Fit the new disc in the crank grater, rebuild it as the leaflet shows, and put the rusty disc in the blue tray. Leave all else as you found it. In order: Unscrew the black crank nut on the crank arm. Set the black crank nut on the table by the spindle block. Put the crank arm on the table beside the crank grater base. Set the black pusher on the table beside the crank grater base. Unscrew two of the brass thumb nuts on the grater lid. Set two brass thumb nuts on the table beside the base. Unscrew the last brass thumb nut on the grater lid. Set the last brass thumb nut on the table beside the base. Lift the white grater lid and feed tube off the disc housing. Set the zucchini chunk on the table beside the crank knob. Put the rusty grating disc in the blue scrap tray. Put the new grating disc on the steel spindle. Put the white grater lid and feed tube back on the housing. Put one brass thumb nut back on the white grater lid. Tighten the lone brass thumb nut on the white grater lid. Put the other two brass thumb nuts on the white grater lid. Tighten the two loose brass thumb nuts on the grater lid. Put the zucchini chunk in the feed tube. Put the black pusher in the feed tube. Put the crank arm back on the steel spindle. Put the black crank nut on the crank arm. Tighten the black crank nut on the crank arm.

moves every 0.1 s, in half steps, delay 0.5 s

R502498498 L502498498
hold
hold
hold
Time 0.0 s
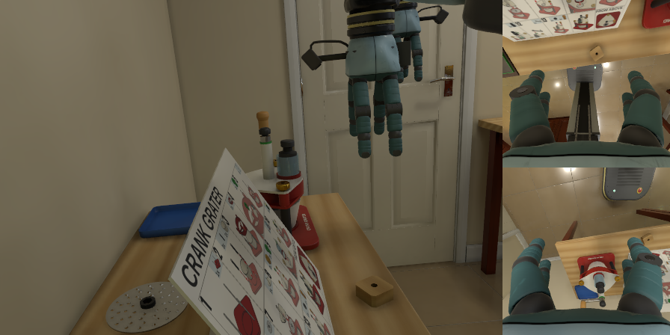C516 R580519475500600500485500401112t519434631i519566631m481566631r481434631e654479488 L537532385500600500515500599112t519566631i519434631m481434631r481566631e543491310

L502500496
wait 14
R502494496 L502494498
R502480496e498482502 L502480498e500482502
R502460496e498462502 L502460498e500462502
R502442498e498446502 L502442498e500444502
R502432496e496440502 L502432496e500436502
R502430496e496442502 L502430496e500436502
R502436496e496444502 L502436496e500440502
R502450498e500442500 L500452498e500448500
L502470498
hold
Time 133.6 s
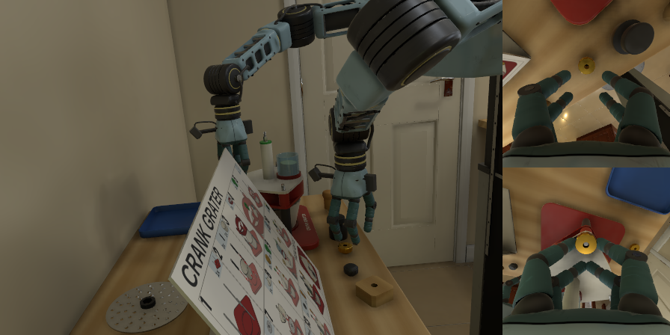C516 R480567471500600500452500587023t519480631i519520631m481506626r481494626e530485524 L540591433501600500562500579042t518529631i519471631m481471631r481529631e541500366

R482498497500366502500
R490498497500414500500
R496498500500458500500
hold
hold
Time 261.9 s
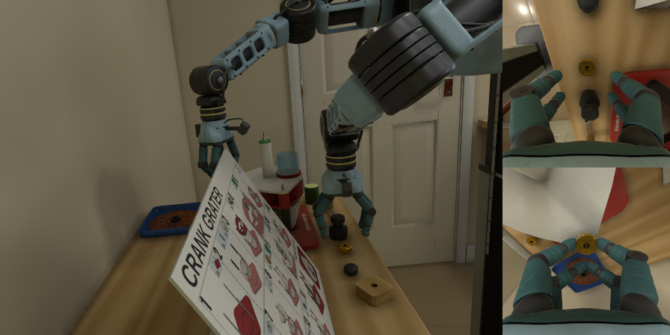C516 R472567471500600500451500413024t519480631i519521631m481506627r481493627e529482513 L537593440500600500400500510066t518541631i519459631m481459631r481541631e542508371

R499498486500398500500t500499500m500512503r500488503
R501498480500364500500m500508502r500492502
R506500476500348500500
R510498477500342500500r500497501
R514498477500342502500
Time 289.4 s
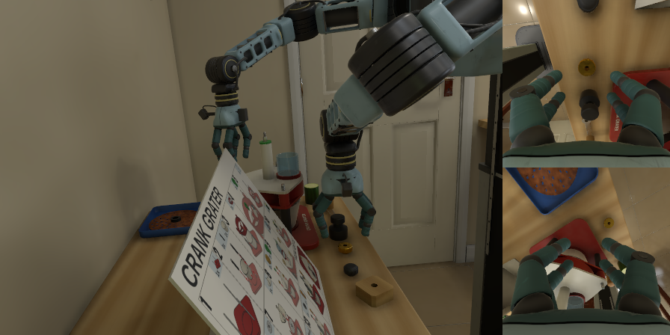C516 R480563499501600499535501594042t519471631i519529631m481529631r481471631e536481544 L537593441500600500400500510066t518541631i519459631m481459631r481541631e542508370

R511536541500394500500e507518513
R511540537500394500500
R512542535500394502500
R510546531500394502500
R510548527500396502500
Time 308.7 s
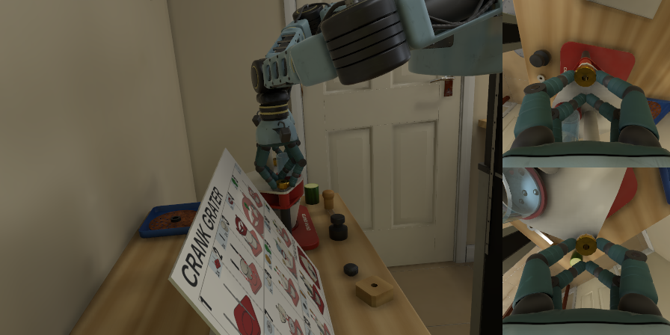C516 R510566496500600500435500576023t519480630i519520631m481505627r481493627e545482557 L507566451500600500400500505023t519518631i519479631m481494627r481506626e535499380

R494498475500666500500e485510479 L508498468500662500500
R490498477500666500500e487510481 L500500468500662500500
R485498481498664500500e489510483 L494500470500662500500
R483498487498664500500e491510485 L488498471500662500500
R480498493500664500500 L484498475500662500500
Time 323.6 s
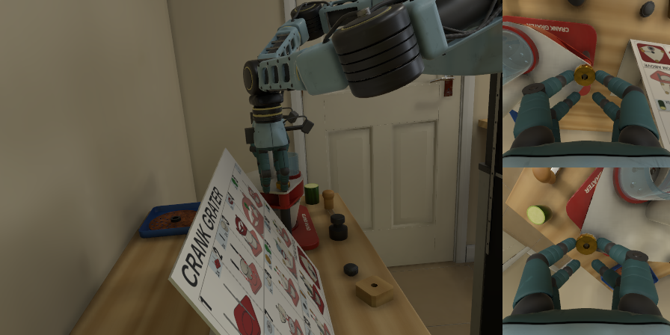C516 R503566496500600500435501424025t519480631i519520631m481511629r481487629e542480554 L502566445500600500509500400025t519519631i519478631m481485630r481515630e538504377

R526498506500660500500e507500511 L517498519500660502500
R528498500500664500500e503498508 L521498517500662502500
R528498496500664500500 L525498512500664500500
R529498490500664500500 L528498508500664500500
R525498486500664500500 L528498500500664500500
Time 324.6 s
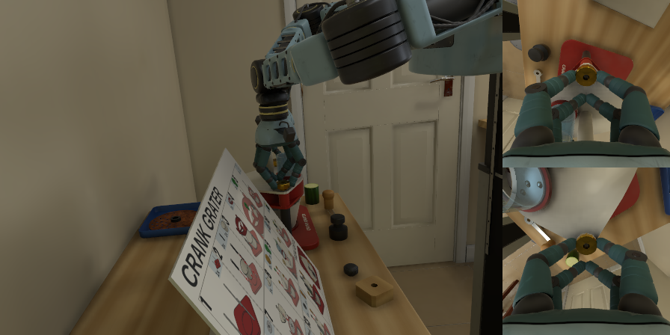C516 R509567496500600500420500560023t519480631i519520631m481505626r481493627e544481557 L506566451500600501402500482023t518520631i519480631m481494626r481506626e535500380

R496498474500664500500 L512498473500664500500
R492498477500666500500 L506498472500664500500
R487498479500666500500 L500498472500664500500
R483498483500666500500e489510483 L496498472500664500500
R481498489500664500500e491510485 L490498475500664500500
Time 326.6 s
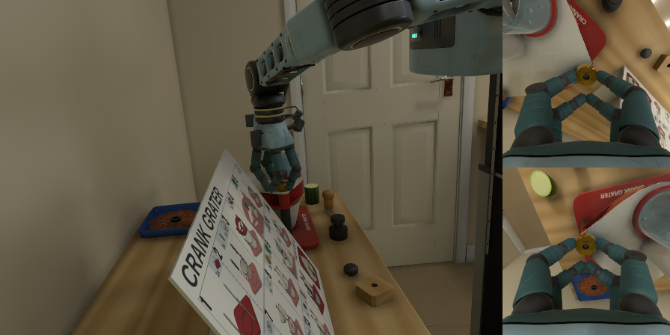C516 R503567494500600500479500402023t519480631i519519631m481505626r481493627e543488555 L503567443500600500560500420023t519520631i519480631m481494626r481506626e534489377

hold
Rt500511497i500483494m500494498r500505498 L502498496500498500500t500490497i500516495r500497499
R500498498500496502500t500504499i500494498m500498499r500502499 Lt500497499i500505498m500501499r500499499
Rt500499500i500501500m500501500r500499500 L504498496500496500500t500501500i500499500m500499500r500501500
R500498498500494500500t500497500i500503500m500503500r500497500 L504498496500494500500t500503500i500497500m500497500r500503500
R500500496500490500500t500495500i500505500m500505500r500495500 L504500496500490500500t500505500i500496500m500495501r500505501
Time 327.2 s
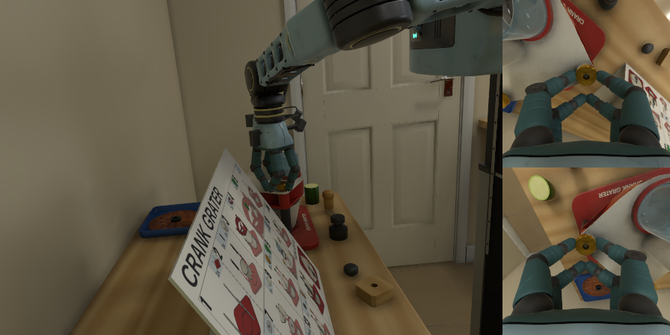C516 R503567494500600500477500403023t519480631i519519631m481505627r481493627e543488555 L503567443500600500558500418023t519520631i519480631m481494626r481506627e534489377

R502500494500480500500t500494499i500506499m500514502r500488502 L504500496500478500500t500506501i500496500m500487503r500512503
R503500490500446500500t500496500i500504499m500515503r500487503 L509500493500442500500t500503500m500486503r500514503e503496492
R505498484500410500500t499500500i500501500m500513503r500489503 L515498489500400500500i500499500m500488503r500512503
R505498480500380500500t500502500m500508502r500493502 L521498487500368500500m500492502r500508502
R510498479500366500500m500505501r500496501 L525498490500354500500
R512498479500360500500t500501500m500503501e489490485 L526500496500348500500
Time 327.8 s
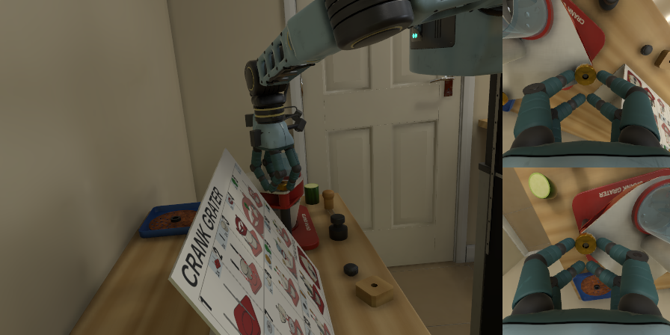C516 R502567494500600500481500402032t519475631i519524632m481509627r481489627e543488554 L503566443500600500561500421032t519524631i519476632m481490627r481510627e534489376

R515498481500360502500 L526500500500346500500r500502500
R519498485500358502500r500499500 L526500506500344502500
R523498490500360500500 L525498510500344500500m500499500
R525498492500358500500 L521498514500346500500
R524500496500360500500 L519498517500346500500
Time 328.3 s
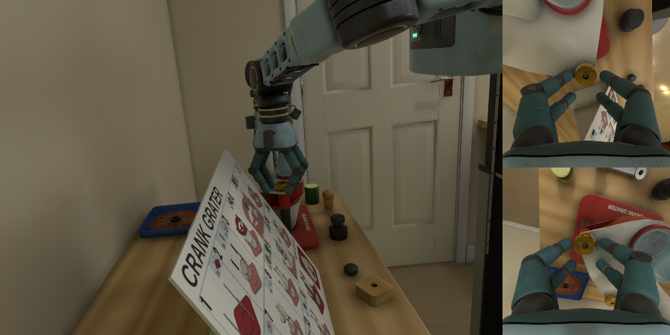C516 R503567491500600500545500411035t519474631i519526631m481524630r481476631e541487552 L506566441500600500598500480036t519526631i519474632m481476631r481524631e535490373

R524500500500358500500 L513500521500346500500
R522500506500360500500e504488506 L508500523500344500500e497512516
R521498510500360500500 L502500524500344500500
R519498513500360500500 L500498524500346500500
R517498515500358500500 L494498524500346500500
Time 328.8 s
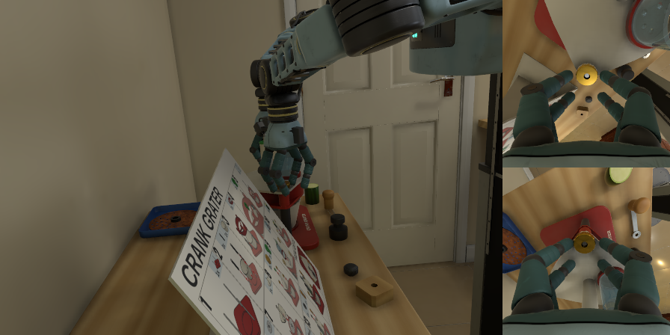C516 R506567488500600499599500486035t518474631i519526631m481526631r481475631e541486552 L511566443500600500566500575036t519526631i519474632m481474631r481526631e536492373

R515500519500358500500 L491498519500346500500
R511498521500358500500 L487500517500344500500
R507498521500360500500e507490511 L483500513500344500500
R503498520500360500500e505484508 L479500509500346502500
R497500520500360500500 L478500502500346500500
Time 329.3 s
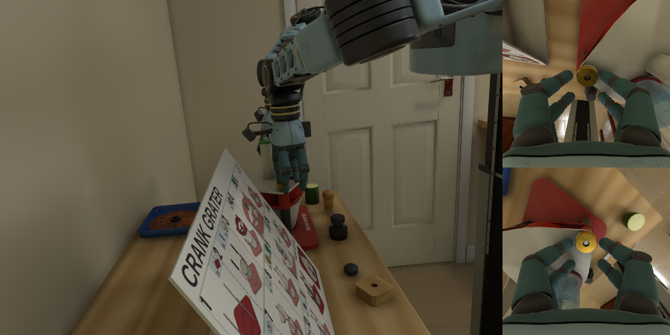C516 R510567490500600500569500573035t518474631i519526631m481526631r481475631e542484554 L512567447501600500467500594036t519526631i519474632m481474631r481526631e535495377

R493500520500358500500 L478498496500346500500
R489500519500358500500 L478498492500346500500
R487498515500358500500 L481498489500346500500
R485498511500360500500 L483500483498346500500
R481498507500360500500 L487500479500344500500
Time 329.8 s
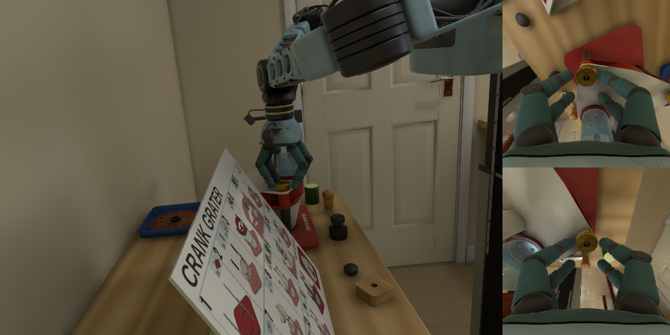C516 R512567494501600500480500598035t518474631i519526631m481526631r481475631e544482557 L508567450500600500402500518036t519526631i519474632m481474631r481526631e535499380

R482498503500366500500e491494491 L492500477500352500500
R486498501500402500500 L495498484500392500500
R494498500500442500500 L499500490500438500500
hold
hold
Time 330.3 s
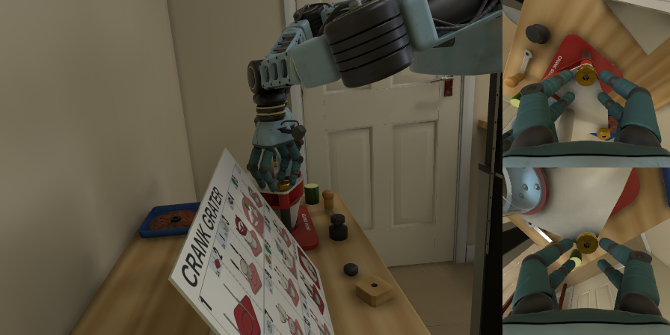C516 R509567497501600500408500540035t518474631i519526631m481526631r481475631e544481557 L504567449500600500435500424036t519526631i519474632m481474631r481526631e536502380

hold
L502498498
Rt500509500i500494500m500495500r500504500 Lt500490500i500506499m500510500r500490500
hold
Rt500505500i500494500m500495500r500504500 Lt500496500i500506499m500505500r500495500
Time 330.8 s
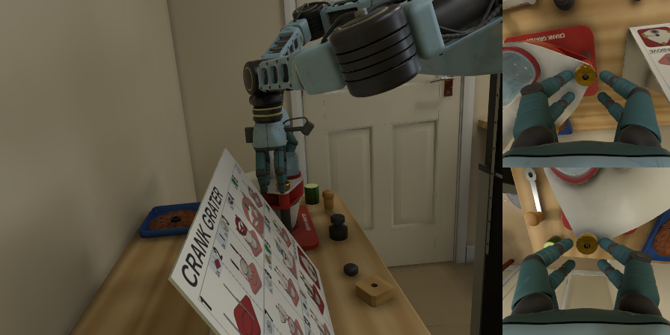C516 R506567497501600500401501488035t518474631i519526631m481526631r481475631e544481557 L502567446500600500488500401036t519526631i519474632m481474631r481526631e537504378

Rt500499500i500500499m500495500r500504500 Li500502500
Ri500500499m500495500r500504500 Lt500495498i500509498m500506498r500494498
Rr500504500 Lt500489497i500516495m500514495r500486495
Rt500503499i500495499m500497499 Lt500486495i500521492m500518492r500482492
Rt500508498i500487497m500491497r500509497 Lm500513494r500487494
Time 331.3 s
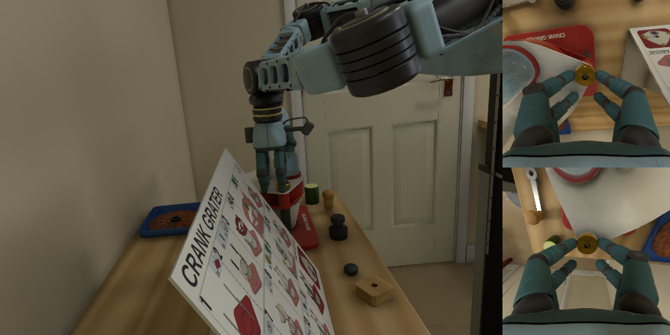C516 R506567497501600500401501488026t518480631i519523632m481521631r481478631e544481557 L502567446500600500488500401027t519520631i519477631m481482631r481518631e537504378

Rt500512496i500480494m500484494r500515494 Lt500486495i500521492
Rt500513495i500479492m500484493r500515493 Lm500506498r500494498
R506498498500524500500t500514495i500479492r500511495 L504498504500524500500
R512498499500564500500i500479492r500507497 L507498511500570500500e491484511
R518498495500604500500 L511498517500614500500
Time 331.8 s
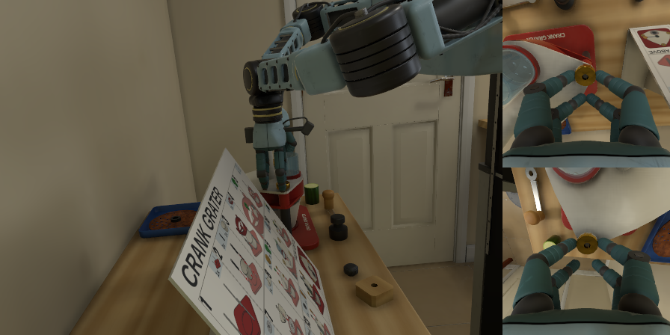C516 R506567497501600500401501488025t518481631i519522631m481515630r481484630e544481557 L502567446500600500488500401024t519519631i519478631m481494626r481506626e537504378

R523498494500628502500 L515498519500642502500
R523498490500638500500 L521498517500652500500
R521498485500642500500e498504498 L523498514500656500500
R519498483500644500500e495506492 L527498510500656500500
R515498481500644500500e494504494 L530498504500658500500
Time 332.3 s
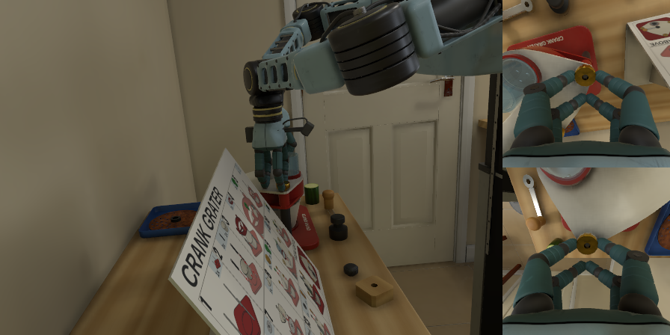C516 R508567497501600500401501513023t518482630i519521631m481505627r481493627e544481557 L503567448500600500461500408024t519518630i519478631m481494627r481506627e536502379

R512498479500644500500e491506487 L530498498500656500500
R508498476500642500500 L529498492500658500500
R506498476500642500500 L527498486500656500500
R502500478500642500500 L525498482500658500500
R498498478500644500500 L520498477500656500500
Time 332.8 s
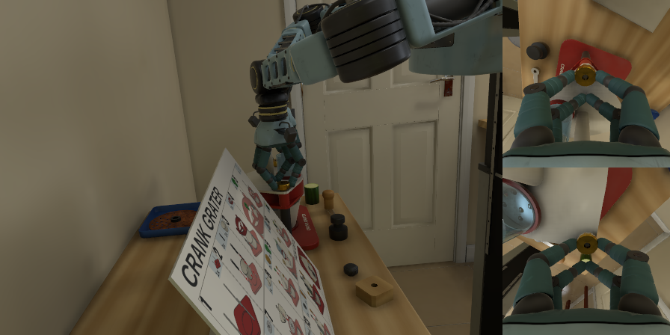C516 R511567495500600500453500588023t518482630i519521631m481505627r481493627e544482557 L506567451500600500401500488024t519519631i519479631m481494627r481506627e535499380

R493498479500644500500 L516498473500656500500
R489498481500644500500e487506481 L510498473500656500500
R487500485500644500500 L504498470500656500500
R485500489500644500500 L498498470500658500500
R484500493500644500500 L494498472500658500500
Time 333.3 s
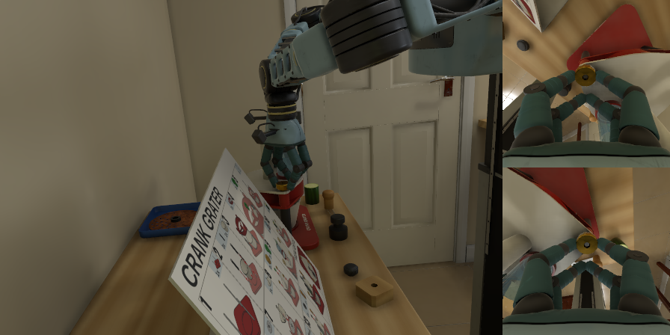C516 R511567491500600499546500589023t518481630i519521631m481505627r481493627e543484555 L511567449500600500442500581024t519519631i519479631m481494627r481506627e535496377

R482498497500644500500 L488498475500658500500
R482498501500642500500 L483498479500656502500
R486500503500628500500 L483498483500640502500
R490500503500600500500e496504494 L487498487500610502500
R494500502500574500500 L489498491500582500500
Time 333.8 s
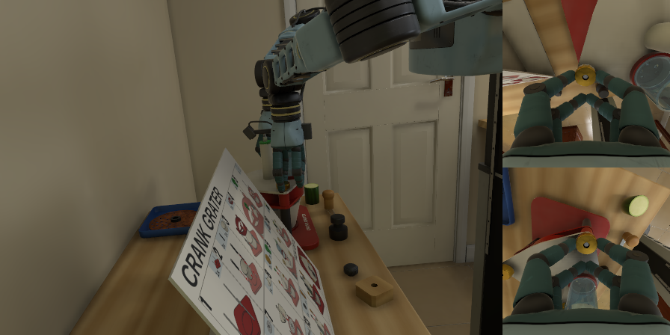C516 R507567488500600499599500512023t518481631i519520631m481505627r481493627e541485552 L512567444501600500543500590023t519519631i519479631m481494627r481506627e536493374

R504498496500492500500 L504498498500492500500
hold
hold
hold
hold
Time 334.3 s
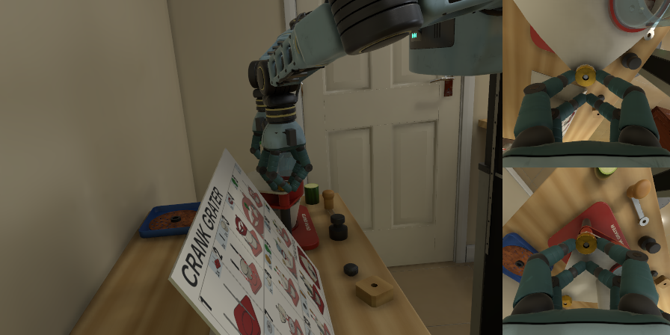C516 R504567489499600500578500437023t518481631i519520631m481505627r481493627e541487552 L509567442500600500597500525023t520519631i519479631m481494627r481506627e536491373

R500498500500518500500 L498500498500520500500
R498498502500538500500 L496500496500538500500
R498498502500538500500 L496498496500538500500
hold
hold
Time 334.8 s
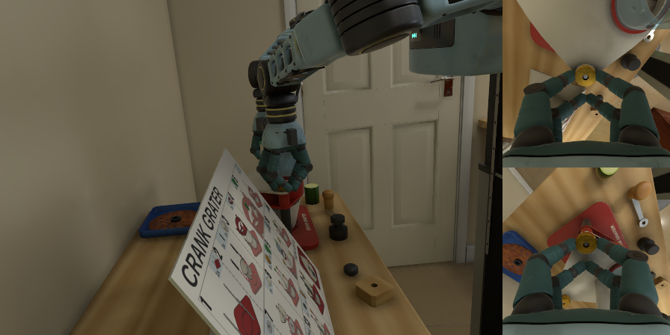C516 R504567489499600500585500447023t518481631i519520631m481505627r481493627e541487552 L509567442500600500593500538023t519519631i519479631m481494627r481506627e536491373

hold
hold
hold
Rt500507498i500490497m500497499r500503499 Lt499493498i500510497m500503498r500497498
Rt500499500i500499500m500501500r500501500 Lt499500500i500499500m500499500r500499500
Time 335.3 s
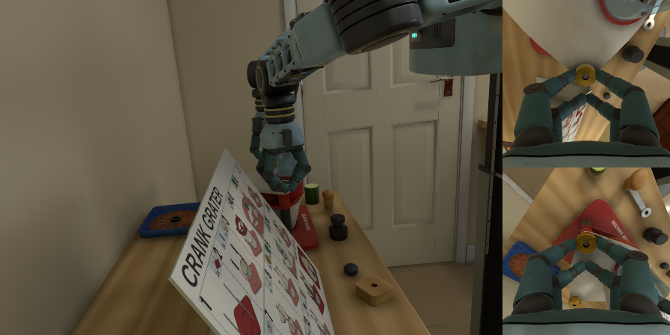C516 R503567490499600500574500433023t518481631i519520631m481505627r481493627e541487552 L508567442500600500598500521023t520519631i519479631m481494627r481506627e535491373

Rt500498500i500502500m500502500r500498500 Lt500502500i500498500m500498500r500502500
Rt500496500i500504500m500504500r500496500 Lt500504500i500496500m500496500r500504500
Rt501491500i500510500m500515502r500486502 Lt500510500i500491500m500485502r500515502
Rt501491500m500518503r500484503 Lt500510500m500483503r500517503
Rt501496500i500504500m500516503r500485503 L502500500t499505500i500497500m500485503r500515503
Rm500510502r500490502 Lm500490502r500510502
Rm500506501r500494501 Lr500506501
hold
Lm500498500
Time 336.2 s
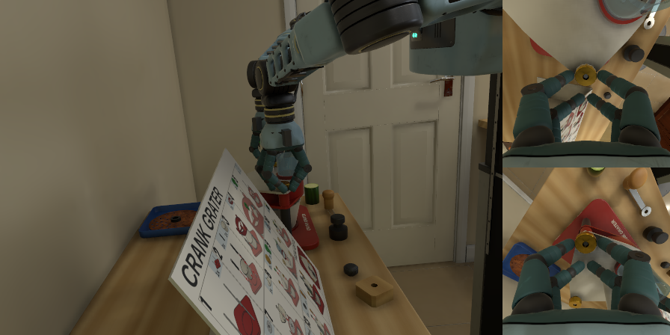C516 R503567489499600500574500433038t518473631i519527631m481514628r481485628e541487552 L508567441500600500598500520038t519527631i519472631m481485628r481515628e535491373

hold
Rr500499500 Lr500501500
hold
hold
R504482500t500494500i500506500m500507500r500493500 L502478498i500499500m500499500r500502500
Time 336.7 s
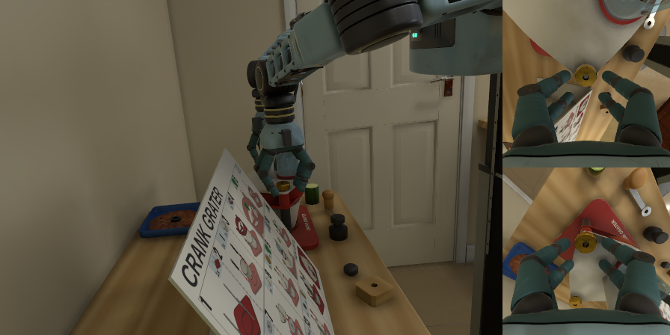C516 R503567489499600500574500433042t519471631i519529631m481528631r481472631e541487552 L508567442500600500598500520042t518530631i519471631m481471631r481528631e535491373

R504462500500498500500 L504458498500498500500
R510444503502488500500 L508436501500482500500
R521438510502474502500 L520432507500462500500
R546448525504452502500 L541448517500440502500
R571464541504432502500 L566476525500424500500
R592492555506416500500 L584508532500410500500t500501500
R602516559508408501500 L592532537500402500500
R600542557508404499500 L592552537500398500500
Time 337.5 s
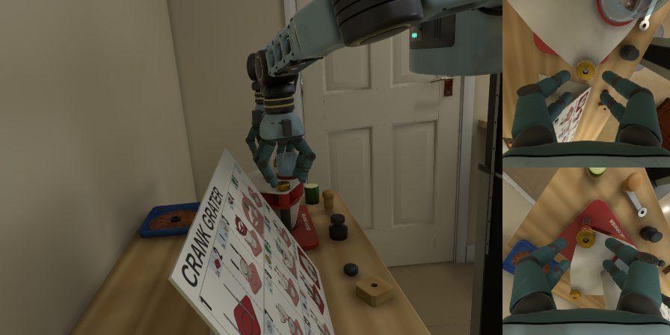C516 R504560490499600500577501437053t519465631i519535631m481534631r481465631e542484554 L509559442500600500596500527043t518530631i519470631m481471631r481530631e535487372

R595564551508404499500 L590564534500396500500
R579584542508404497500e532522524 L586572532500394500500
R564598533510404497500e517526513 L582578530500394500500
R545604521510410497500e498528498 L572584525502396500500
R531600512508418499500e487532485 L561586520502402500500
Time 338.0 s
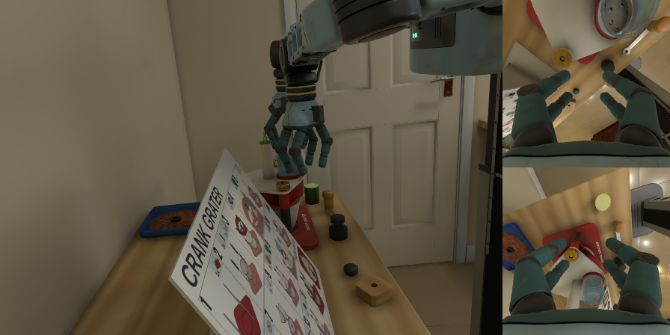C516 R518558499497600503598504478054t519465631i519535631m481535631r481465631e550482563 L522559447500600500570500571044t518530631i519470631m481471631r481530631e535488373

R518584505506442498500e481524483 L541576513502428500500
R510562503 L524560506500456500500
R504536500 L512536503
L506518500500492502500
L504506498
